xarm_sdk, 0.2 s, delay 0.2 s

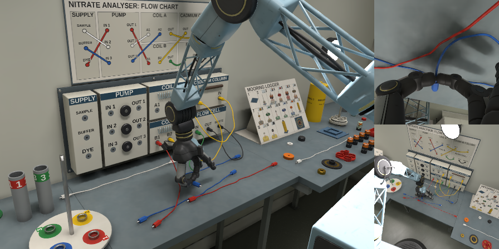R 695 10 42, -15 -9 -98, 26 -96 5, 0, tips 0 -14 158, 30 119 162, 0 9 160, -30 120 161. Base. Camera 13 701 652, 67 -65 -37, -68 -73 3
arm.set_servo_cartesian([695.4, 10.1, 42.0, 177.0, 9.6, 14.9])
arm.set_gripper_position(0)
arm.move_thumb(0.0, -13.8, 157.6)
arm.move_index(30.3, 118.7, 161.7)
arm.move_middle(0.0, 9.0, 160.5)
arm.move_ring(-30.3, 119.5, 161.5)
base.move(0.0, 0.0, 0.0)

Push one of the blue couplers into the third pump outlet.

arm.set_servo_cartesian([694.4, 12.7, 44.7, 177.0, 9.7, 14.9])
arm.set_gripper_position(3)
arm.move_thumb(0.0, -11.6, 156.5)
arm.move_index(30.3, 114.6, 164.9)
arm.move_middle(0.0, 4.0, 157.6)
arm.move_ring(-30.3, 114.7, 164.4)
base.move(0.1, 0.0, 0.0)
